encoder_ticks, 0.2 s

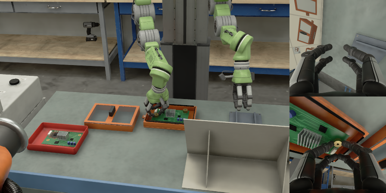R joints -20 16 34 44 57 -149 138, 484 -70 47, -29 -19 -94, 53 -85 0, 16, tips 18 -15 146, 18 17 146, -18 5 143, -18 -7 143. L joints 13 -30 88 45 30 -98 29, 549 302 141, 37 8 -93, -91 -18 -37, 27, tips 18 21 146, 18 -21 147, -18 -21 147, -18 21 146. Torso joints 806. Base. Camera 1821 212 917, -84 -20 -50, -21 98 -5
1819,2231,2432,2547,2691,350,3620,16,18,-15,146,18,17,146,-18,5,143,-18,-7,143,2191,1712,3047,2565,2388,934,2373,27,18,21,146,18,-21,147,-18,-21,147,-18,21,146,806,0,0,2048

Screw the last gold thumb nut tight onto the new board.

1858,2208,2512,2468,2740,401,3833,1,19,-3,141,18,2,141,-18,1,141,-18,-3,141,2191,1710,3047,2566,2388,934,2373,27,18,21,146,18,-21,147,-18,-22,147,-18,22,146,806,0,0,2048
